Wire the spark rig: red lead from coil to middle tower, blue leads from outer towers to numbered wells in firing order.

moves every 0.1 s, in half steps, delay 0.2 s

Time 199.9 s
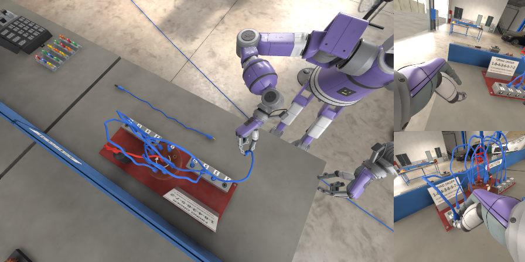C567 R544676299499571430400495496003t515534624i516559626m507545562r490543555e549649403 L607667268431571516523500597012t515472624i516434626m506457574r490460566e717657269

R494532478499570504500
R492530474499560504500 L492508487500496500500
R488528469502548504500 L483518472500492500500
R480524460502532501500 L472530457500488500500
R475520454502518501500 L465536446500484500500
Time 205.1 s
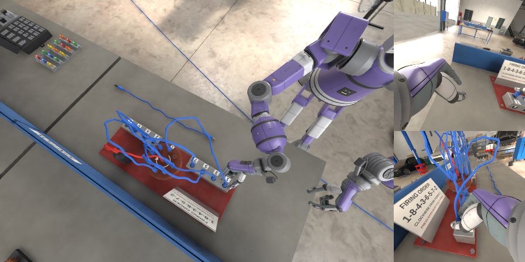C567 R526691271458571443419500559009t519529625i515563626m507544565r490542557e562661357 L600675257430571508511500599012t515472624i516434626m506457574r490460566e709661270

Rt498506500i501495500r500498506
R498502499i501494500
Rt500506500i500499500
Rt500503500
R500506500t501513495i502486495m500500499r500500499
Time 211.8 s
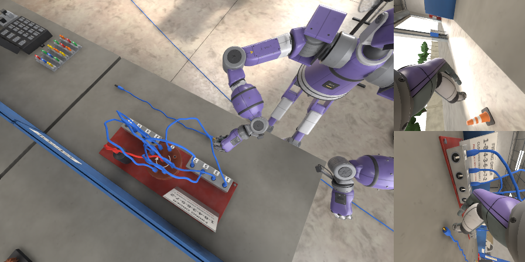C567 R516705322440571537448500415013t515527624i515566625m506544574r490540566e532647392 L643705247563571468545500589012t515472624i516434626m506457574r490460566e696649278

B500469500
B499467500
B499465500
B499464500
B499463500
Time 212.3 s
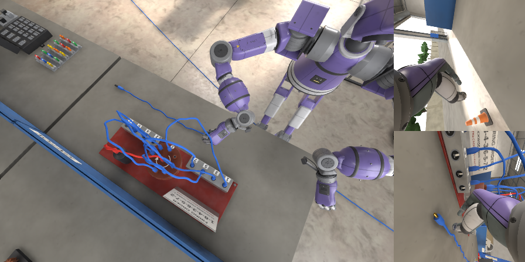C567 R503705331440571537448500415013t515527624i515566625m506544574r490540566e518647401 L629705255563571468545500589012t515472624i516434626m506457574r490460566e682649287

B499462500
B499462500
B499461500
B499459500
B499458500
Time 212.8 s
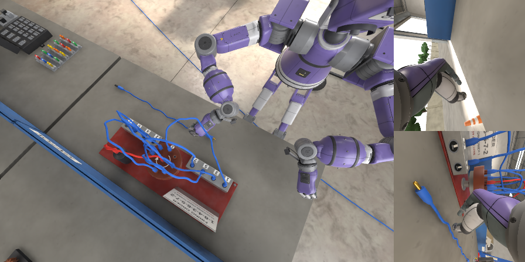C567 R487705341440571537448500415013t515527624i515566625m506544574r490540566e502647411 L613705265563571468545500589012t515472624i516434626m506457574r490460566e666649297

B499458500
B499458500
B499458500
B499457500
B499456500
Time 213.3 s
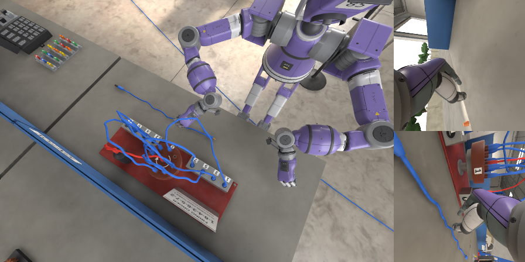C567 R468705353440571537448500415013t515527624i515566625m506544574r490540566e484647423 L595705277563571468545500589012t515472624i516434626m506457574r490460566e648649309

B499456500
B499456500
B499457500
B499456500
B499457500
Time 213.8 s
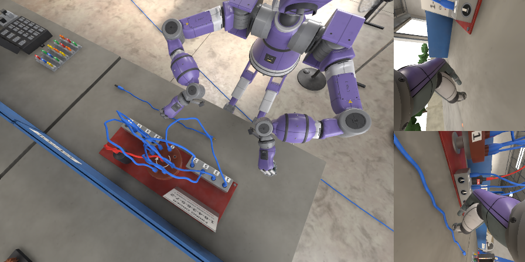C567 R450705365440571537448500415013t515527624i515566625m506544574r490540566e465647435 L576705289563571468545500589012t515472624i516434626m506457574r490460566e629649321

B499458500
B499458500
B499459500
B499459500
B499460500
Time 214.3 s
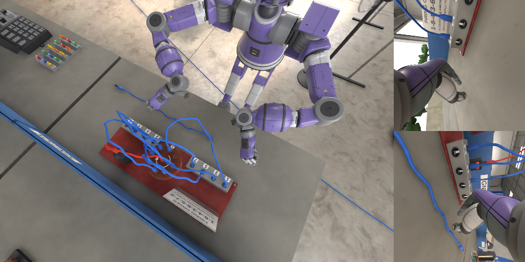C567 R431705376440571537448500415013t515527624i515566625m506544574r490540566e447647446 L558705301563571468545500589012t515472624i516434626m506457574r490460566e611649332

B500461500
B500463500
B499463500
B499465500
B499465500
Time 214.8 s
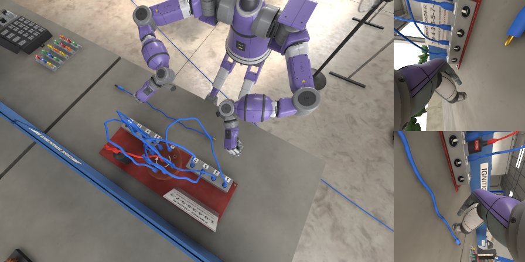C567 R414705387440571537448500415013t515527624i515566625m506544574r490540566e430647457 L541705311563571468545500589012t515472624i516434626m506457574r490460566e594649343

B499467500
B499468500
B499470500
B500471500
B500473500
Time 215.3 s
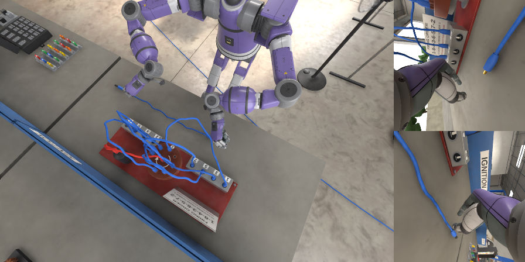C567 R400705396440571537448500415013t515527624i515566625m506544574r490540566e416647466 L527705321563571468545500589012t515472624i516434626m506457574r490460566e580649352

B499475500
B499477500
B499479500
B500480500
B500482500
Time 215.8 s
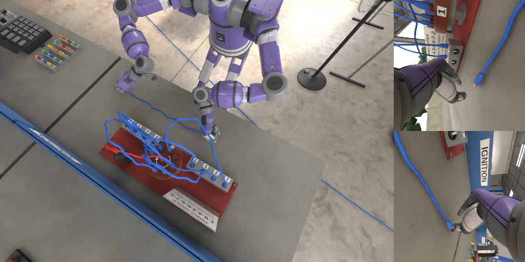C567 R390705403440571537448500415013t515527624i515566625m506544574r490540566e405647473 L517705327563571468545500589012t515472624i516434626m506457574r490460566e570649359

B500484500
B499487500
B499489500
B500491500
B500492500
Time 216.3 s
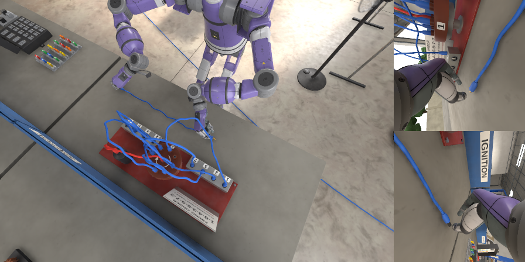C567 R383705407440571537448500415013t515527624i515566625m506544574r490540566e399647477 L510705332563571468545500589012t515472624i516434626m506457574r490460566e563649363

B500495500
B500497500
hold
hold
hold
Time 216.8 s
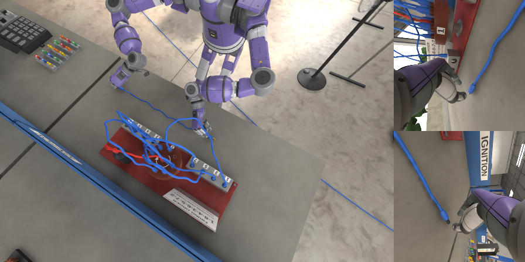C567 R381705408440571537448500415013t515527624i515566625m506544574r490540566e397647478 L508705333563571468545500589012t515472624i516434626m506457574r490460566e561649364

hold
R508514496500498500500 L508514496
R516530492500496500500 L513528492500502500500
R516538492 L513536492
R509532494 L508532496
R502526497 L504526498
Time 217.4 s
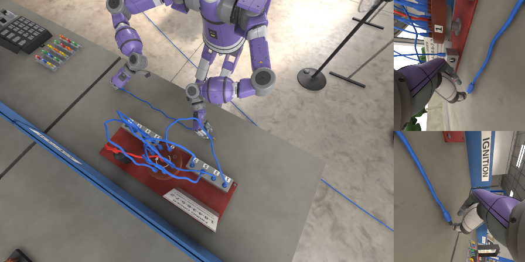C567 R383708407439571536449500414013t515527624i515566625m506544574r490540566e398649477 L510708332563571468546500589012t515472624i516434626m506457574r490460566e562651365

R500520500 L500520500
L500512500
hold
hold
R500500500t500503500i500497500 L500500500t500497500i500503500
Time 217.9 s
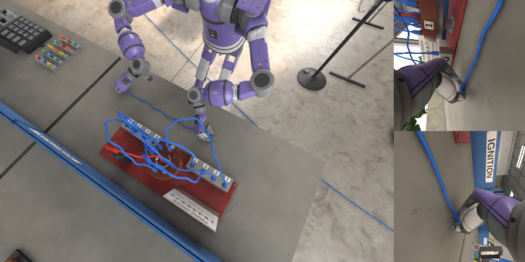C567 R384714407439571536449500414013t515527624i515566625m506544574r490540566e398651476 L510713331563571468546500589012t515472624i516434626m506457574r490460566e562653365

Rt500505500i500495500 Lt500495500i500506500
Rt500505500i500495500 L500502500
Rt500505500i501494500 Lt499496500i500506500
Rt500505500i501494500 Lt499496500i500503500
Rt500503499i500496499 Lt500495498i501507497
R500502500t501509497i501490496m500500498r500500498 L500500500t502488496i503514495m500500497r500500497
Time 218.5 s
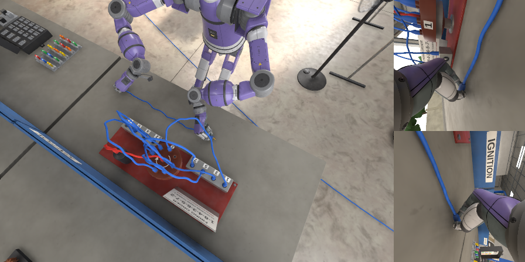C567 R384714407439571536449500414005t515532625i515561626m506544574r490540566e398651476 L510714331563571468546500589005t515468625i515439626m506457574r490460566e562653365

Rt502516494i503484493m500500497r500500497 Lt502482493i503519492
Rt502519493i503482493m500500497 Lr500500497
Rt502519493m500500497r500500497 Lm500500497r500500497
Rm500500497r500500497
Rt502518494m500500497 Lm500500497r500500497
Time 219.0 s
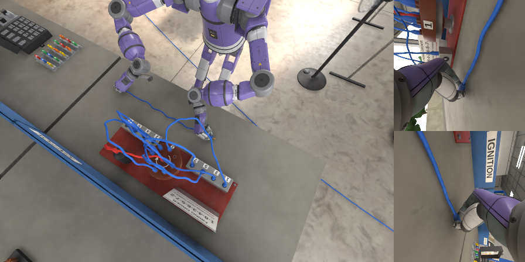C567 R384714407439571536449500414003t515534624i516559625m506544572r490540563e398652476 L510714331563571468546500589003t515467624i516441625m506457571r490460562e562653365

Rm500500497r500500497 Lm500500497r500499497
hold
Rm500500497r500501497 Lt503482494m500500497r500499498
hold
Lm500500497r500499498
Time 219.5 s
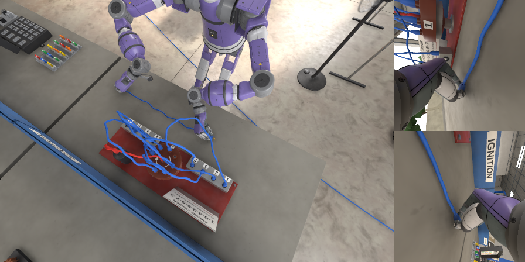C567 R384714407439571536449500414003t515534624i516560625m507544567r490540559e398652476 L510714331563571468546500589003t515467624i516441625m506456567r490459558e562653365

Rt503518494m500500497r500501498
hold
Lm500499499r500499499
Rr500501499 L499500502
hold
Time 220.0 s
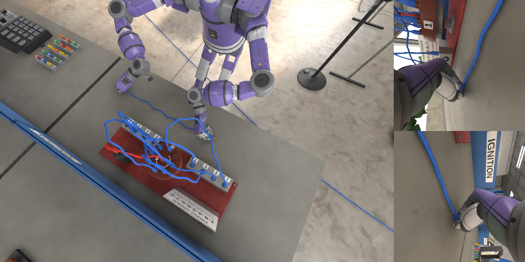C567 R384714407439571536449500414003t515534624i516560625m507545563r490542556e398652476 L510714332563571468546500589004t515467624i516441625m506455563r490457555e562653365

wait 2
R502466497495500494500t503523491i504477490 L496466502502500507500t503477492i504522491
R506432495490502487500t504524491i505476490m500501499 L493432502506498515500t503476491i504523490e522464494
R508410496486504485500t504525490e486454525 L490410503507498520500i504524490e528454493
R510414497488504483500i502476489 L491414506507498520500i502525489e527460498
R512418494484504481500 L490420507508496523500e526466499
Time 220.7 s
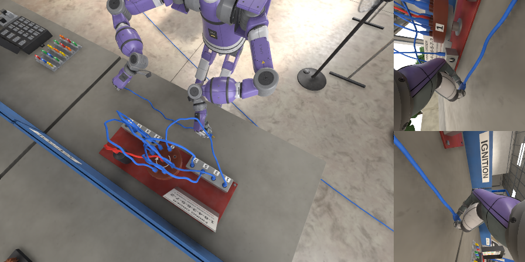C567 R385703406444577532448498414003t514534624i515559625m507545563r490543555e397646479 L509703332557577471545501589003t515466624i519441626m506455563r490457555e566647364

R517424490481506476500 L487426508511494528500t505477491
R528436486476506469500 L482438511515494536500
R537440480470508463500 L476442515517494545500
R546454479465510456500 L474454518517494550500
R550462477461510451500 L472462521520494557500t506476490i503524489
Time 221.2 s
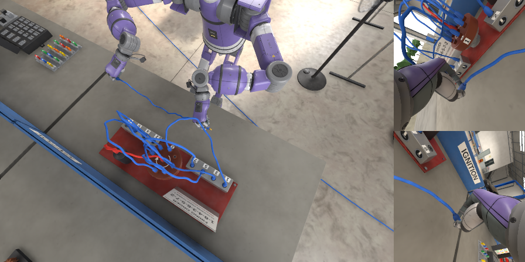C567 R392685402466592518443495418003t515534624i516559625m507545562r490543555e395639485 L504685335533592482541503591003t515466624i518441626m506455563r490457555e574641365

R552466477460510450500 L470466523520492560500e550498517
R554466475460510450500 L470468523523492560500e551496518
R555466473460510450500 L470468523523492560500
R556472475460510450500 L470470523522492561500
R556468475458512449500e500502533 L469468524521492563500t500477490
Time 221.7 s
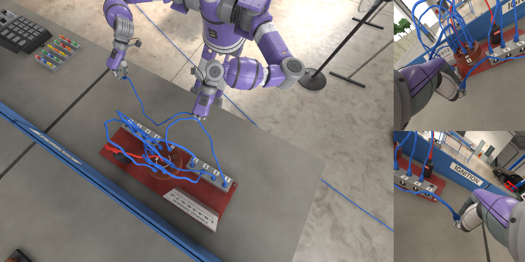C567 R407677395508599485434494426003t515534624i516559625m507545562r490543555e395639492 L494677342484599501532504595003t519466624i516441625m506455563r490457555e585641369

R555472476458512449500 L469472524522492561500
R556470475458510449500 L468472523522492561500
R552476477462508454500 L470476520520494557500
R534484485476506469500 L482484514512496537500
L494494505506498515500t499477491
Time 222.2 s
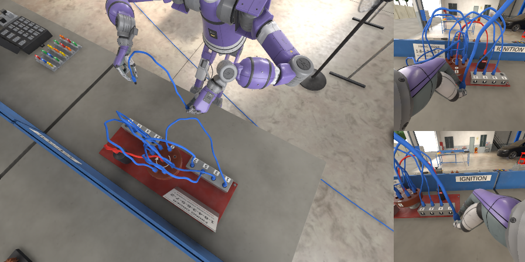C567 R422668387543575450425499434003t516534624i516559625m507545562r490543555e395642498 L485668348436576515524501597003t519466624i516441625m506455563r490457555e596644375

hold
hold
hold
R500500500
hold
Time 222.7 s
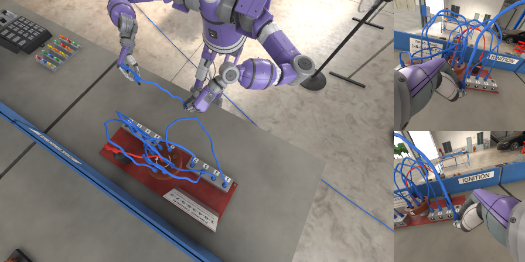C567 R424667386546571447424500435003t516534624i516559625m507545562r490543555e396643499 L484667349432571517523499597003t518466624i516441625m506455563r490457555e597645375

Lt499477491
R489514492500506500500 L510504483496486499500
R468534479499514502500 L526508452491462496500
R456550469497518500500 L538512429486444495500
R451552466497520500500 L540512420485438494500e477512488
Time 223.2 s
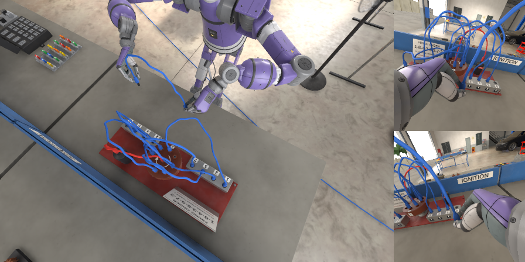C567 R421670384544571444422500438003t516534624i516559625m507545562r490543555e396644498 L486668345431572507512502599003t516466624i516441625m506455563r490457555e597646376

R451552466500522500500 L539512421485438494500
R449550465500522500500 L533512422485440494500
R447546453499520502500 L520514420488444493500
R450536440499516502500e508522446 L496514422489456494500t503475491i505526489
R457524428499514502500e510516433 L473514425491468496500
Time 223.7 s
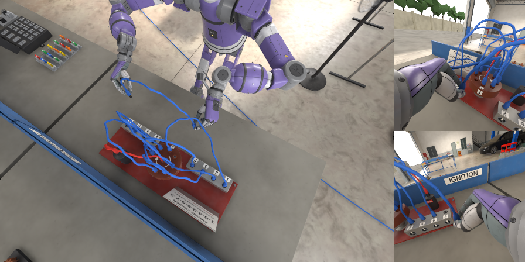C567 R408683374533570437412499453003t516534624i516559625m507545562r490543555e397652490 L495671323442573465462515592003t515466624i516441625m506455563r490457555e587651371

R467516420499512502500e513516425 L455514429494476498500
R488510419e519516422 L444512438497484498500
R509506424500504500500e522514424 L439508447
R525502426e525510426 L437502453
R531504431 L438504456
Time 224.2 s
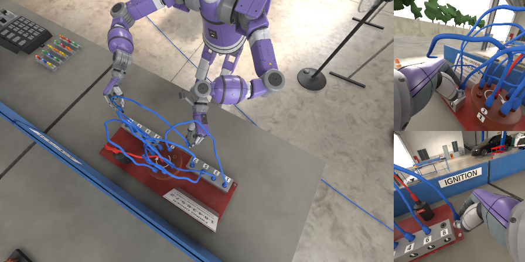C567 R401687355528570434408499460003t516534624i516559625m507545562r490543555e400656472 L484674306452573452447519582003t515467624i516442626m506455563r490457555e567654366

R527506443 L446506465
R515508464 L466510479
R508508483 L484508491
L495504496
hold
